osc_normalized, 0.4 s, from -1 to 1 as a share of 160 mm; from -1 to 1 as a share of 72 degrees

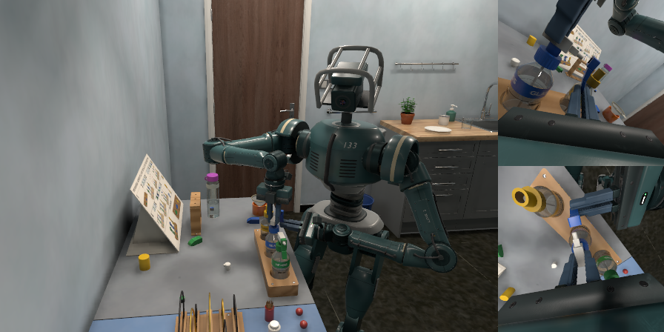R 345 -92 179, 0 1 -100, -27 96 1, 15. L 264 -102 125, 25 -97 -1, -87 -23 43, 4. Base. Camera 1259 517 753, -74 -58 -33, -62 79 1

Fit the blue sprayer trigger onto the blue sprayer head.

[0.000, 0.000, 0.000, 0.000, 0.000, 0.000, 1.00, 0.011, -0.006, -0.010, 0.000, 0.000, 0.000, 1.00, 0.000, 0.000, 0.000]
